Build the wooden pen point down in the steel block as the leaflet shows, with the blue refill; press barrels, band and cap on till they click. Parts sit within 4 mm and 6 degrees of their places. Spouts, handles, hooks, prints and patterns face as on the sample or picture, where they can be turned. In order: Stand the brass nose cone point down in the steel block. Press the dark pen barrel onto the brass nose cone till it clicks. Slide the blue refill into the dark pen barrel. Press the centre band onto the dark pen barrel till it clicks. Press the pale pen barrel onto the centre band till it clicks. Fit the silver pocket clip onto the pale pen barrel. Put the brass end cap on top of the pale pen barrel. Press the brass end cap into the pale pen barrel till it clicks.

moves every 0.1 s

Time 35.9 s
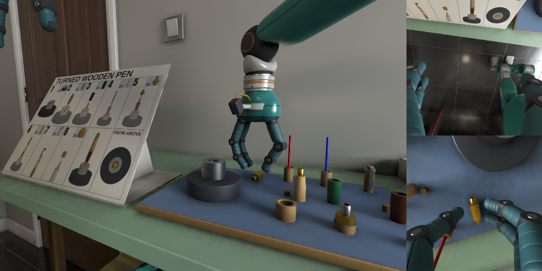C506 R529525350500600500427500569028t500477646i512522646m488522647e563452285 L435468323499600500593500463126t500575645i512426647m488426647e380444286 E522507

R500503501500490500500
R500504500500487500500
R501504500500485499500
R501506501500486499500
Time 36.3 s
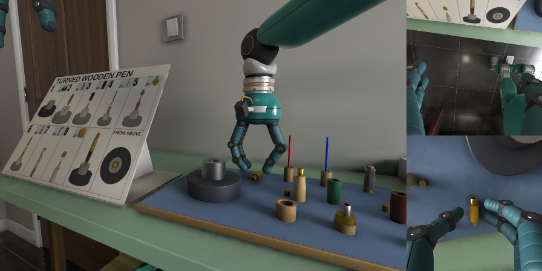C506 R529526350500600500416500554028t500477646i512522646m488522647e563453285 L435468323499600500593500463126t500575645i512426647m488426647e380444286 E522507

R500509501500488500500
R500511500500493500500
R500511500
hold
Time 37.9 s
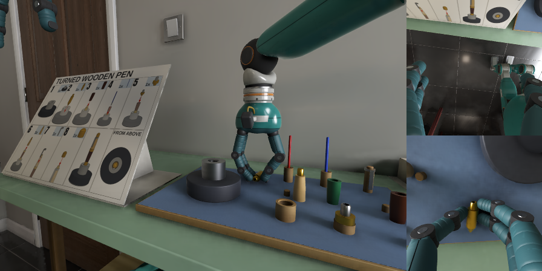C506 R530530350501600500410501544012t500482647i512512647m488511647e563456286 L435468323499600500593501463126t500575645i512426647m488426647e380444286 E522507

Rt500507497i500498498m500496498
Rt500511496i500496498m500493498
Rt500512496i500495498m500492498
Ri500495498
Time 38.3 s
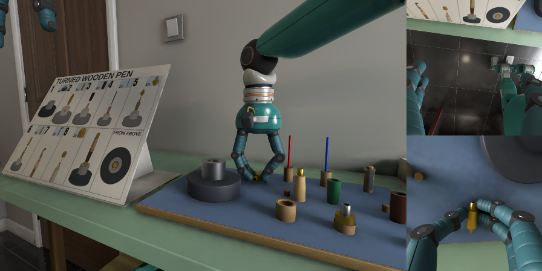C506 R530531350501600500410501544010t500484646i512512646m488510647e563457286 L435468323499600500593501463126t500575645i512426647m488426647e380444286 E522507

Rm500493497
Rt500510496
hold
hold
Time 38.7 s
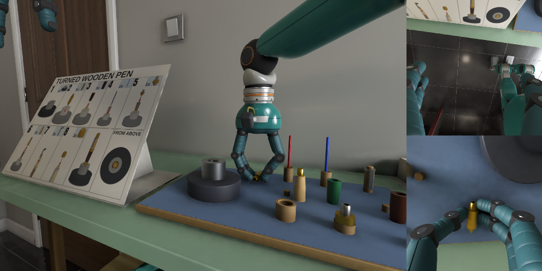C506 R530531350501600500410500544010t500484646i512511646m488510647e563457286 L435468323499600500593501463126t500575645i512426647m488426647e380444286 E522507

R500494500e500493499
R500487500
R501479501
R501479500
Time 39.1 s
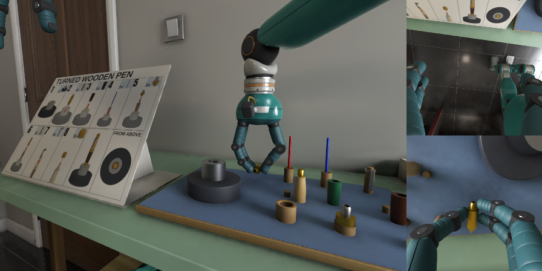C506 R530526350500600500410500544010t500484645i512512646m488511647e563454285 L435469323499600500593500463126t500575645i512426647m488426647e380444286 E522507

R500485500
hold
hold
hold
R500491499500503504500
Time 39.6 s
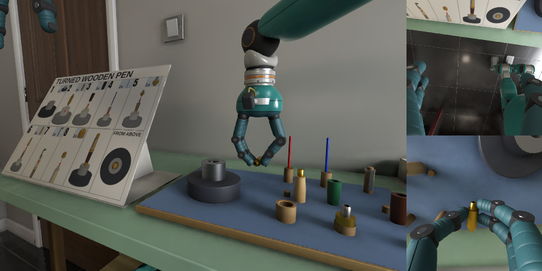C506 R530522350500600500410500544010t500484645i512512646m488511647e563452285 L435469323499600500593500463126t500575645i512426647m488426647e380444286 E522507

R499483498500506507500
R498482497501509511500
R496486497501511513500e522490494
R496488497500512514500
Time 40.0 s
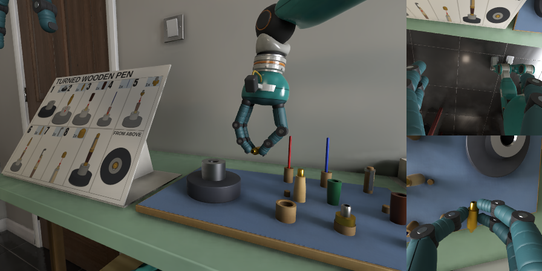C506 R528515349485599502418487556010t500484645i512512646m488511647e571447283 L435468323499600500593500463126t500575645i512426647m488426647e380444286 E522507

R496488496500512515500
R497489496501512516500
R497491495501512515500
R496491496501512515500
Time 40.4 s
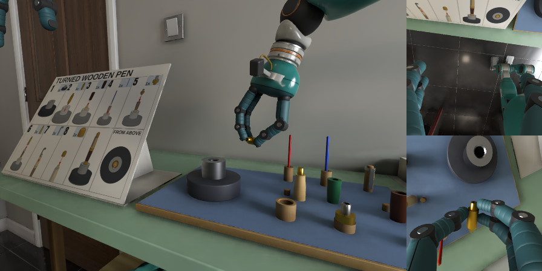C506 R526510348464593508435469569010t500484645i512512646m488511647e584446279 L435468323499600500593500463126t500575645i512426647m488426647e380444286 E522507

R495492496501513515500
R495494496501513515500
R496495495501512515500e524502488
R496496495501512515500e522501488
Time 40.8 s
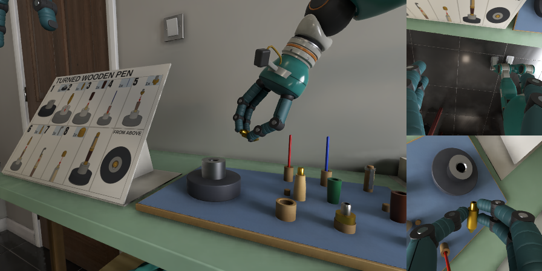C506 R523507346447583518458456579010t500484645i512512646m488511647e595447274 L435468323499600500593500463126t500575645i512426647m488426647e380444286 E522507

R495496495501512514500
R494497495501512515500
R494498495501512515500
R495498495501512515500
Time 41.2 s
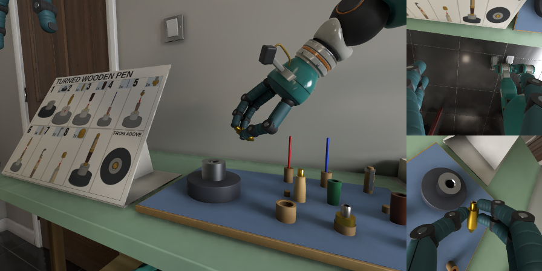C506 R521505344434569531485448584010t500484645i512512646m488511647e604449269 L435469323499600500593500463126t500575645i512426647m488426647e380444286 E522507

R495499495501512515500
R494500495501512515500
R493501494501512514500
R493501494501512514500
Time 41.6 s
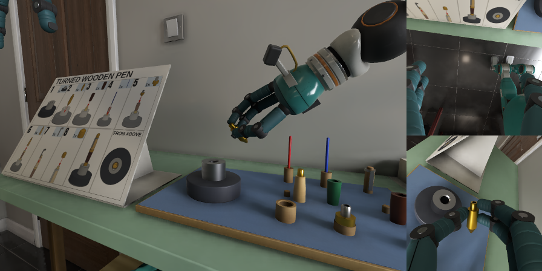C506 R518505342428553544513447584010t500484645i512512646m488511647e609451265 L435469323499600500593500463126t500575645i512426647m488426647e380444286 E522507

R493500495501512515500
R493500495501512515500
R493500494501512515500e494494503
R493501495502512515500
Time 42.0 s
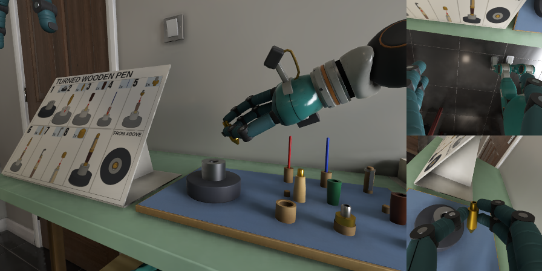C506 R515504340427536559540452578010t500484645i512512646m488511647e608447264 L435469323499600500593500463126t500575645i512426647m488426647e380444286 E522507

R493502495501512514500
R492501495501512514500t500509497i500494498m500491497
R492501495501512515500
R493501494501513515500
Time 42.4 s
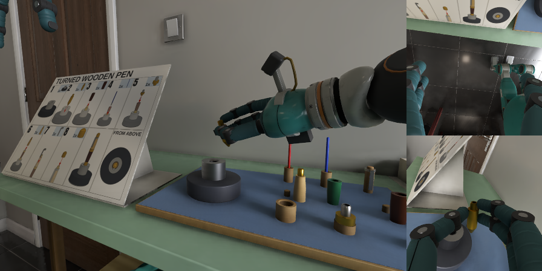C506 R512505338434520572563463568010t500484646i512512646m488511647e606451268 L435468323499600500593500463126t500575645i512426647m488426647e380444286 E522507

R493501494501513515500
R492502495502512515500
R492504495502512514500
R493508495501511512500
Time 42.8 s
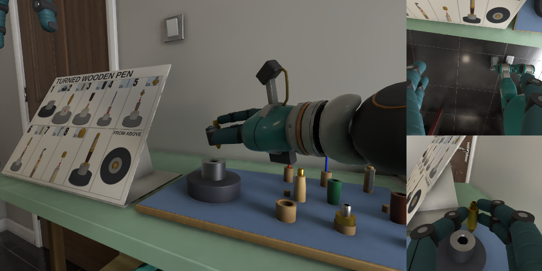C506 R509505336446506584581478554010t500484646i512511646m488511647e602463272 L435468323499600500593501463126t500575645i512426647m488426647e380444286 E522507

R494511496501508510500e488526509
R497508498501504506500e492516505
hold
hold
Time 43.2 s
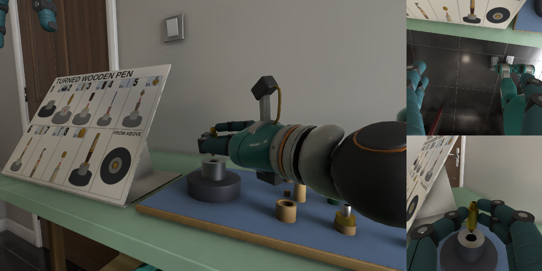C506 R508508335453500588587485547010t500484646i512511646m488511647e599470275 L435468323499600500593500463126t500575645i512426647m488426647e380444286 E522507

hold
R500506500
R501512500501500500500
R501513500
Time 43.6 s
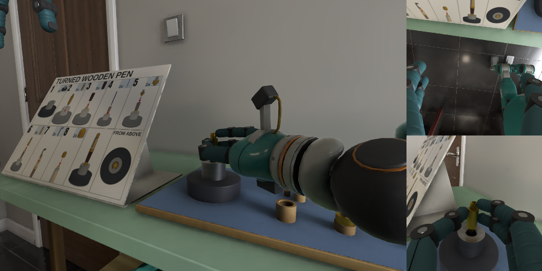C506 R508512335453499588587485547010t500484646i512511646m488511647e599472275 L435468323499600500593500463126t500575645i512426647m488426647e380444286 E522507

R500511500
R500509500
R500507500
R500505500
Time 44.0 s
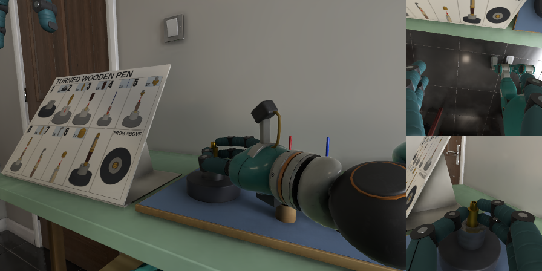C506 R508515335453499588587485547010t500484646i512511646m488511647e598476275 L435468323499600500593500463126t500575645i512426647m488426647e380444286 E522507

Rt500506498i500496498m500493497
Rt500502499i500499499m500498499
Rt500499500i500501500m500501500
Rt500498500i500502500m500502500
